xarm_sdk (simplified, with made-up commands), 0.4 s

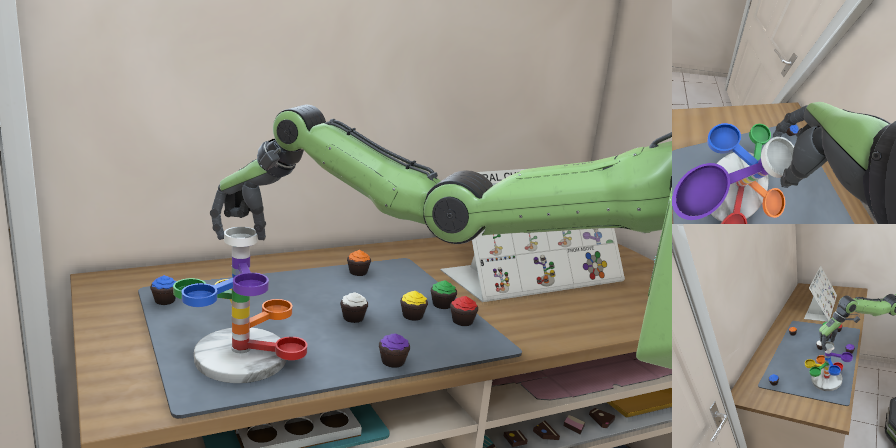R 773 -163 257, 0 0 -100, 100 -2 0, 26, tips -4 17 125, 34 73 125, 6 45 70, -10 42 62. Base. Camera 133 739 671, 42 -84 -34, -88 -46 5
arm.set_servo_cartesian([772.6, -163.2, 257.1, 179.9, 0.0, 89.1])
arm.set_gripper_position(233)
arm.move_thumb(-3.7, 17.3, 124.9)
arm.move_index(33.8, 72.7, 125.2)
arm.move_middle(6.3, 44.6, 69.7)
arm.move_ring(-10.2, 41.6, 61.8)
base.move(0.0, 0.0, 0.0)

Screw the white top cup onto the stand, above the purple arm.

arm.set_servo_cartesian([772.8, -162.9, 257.3, 179.9, 0.0, 89.1])
arm.set_gripper_position(148)
arm.move_thumb(13.0, 28.8, 124.0)
arm.move_index(21.6, 60.9, 122.4)
arm.move_middle(6.3, 44.6, 68.9)
arm.move_ring(-10.2, 41.6, 61.5)
